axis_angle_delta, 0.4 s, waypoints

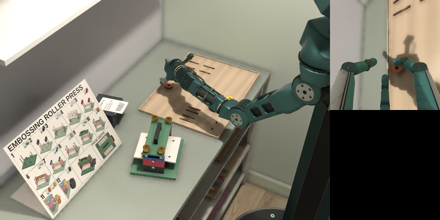R 279 -662 71, -1 -71 -71, 0 71 -71, 45, tips 0 -31 153, 27 15 152, -27 15 152. Base. Camera 963 876 1303, -30 -70 -65, -92 39 1

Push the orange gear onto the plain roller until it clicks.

position: 0.0 -0.1 -3.8; rotation: 0.03 -0.21 0.98 0.1; gripper: 4.4; thumb: 0.0 0.1 0.0; index: -0.1 -0.1 0.0; middle: 0.1 -0.1 0.0
base: 0.0 0.0 0.0
